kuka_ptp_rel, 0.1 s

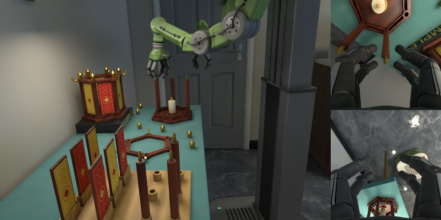R joints 81 -15 74 50 126 140 -109, 152 -616 191, 0 0 -100, -90 43 0, 51, tips 18 -33 147, 18 33 147, -18 32 146, -18 -32 146. L joints -51 27 32 52 138 125 45, 444 -260 214, 10 -15 -98, 79 61 -2, 32, tips 18 24 146, 18 -24 147, -18 -24 147, -18 24 146. Torso joints 818. Base. Camera 422 1071 455, 0 -95 -31, -100 2 -6

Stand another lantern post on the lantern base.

R: PTP_REL {A1 -0.01, A2 -0.08, A3 0.05, A4 0.05, A5 -0.02, A6 0.02, A7 -0.01}
L: PTP_REL {A1 0.82, A2 -2.86, A3 2.98, A4 1.87, A5 -2.01, A6 3.07, A7 -1.80}
L: GRIP(31.9)
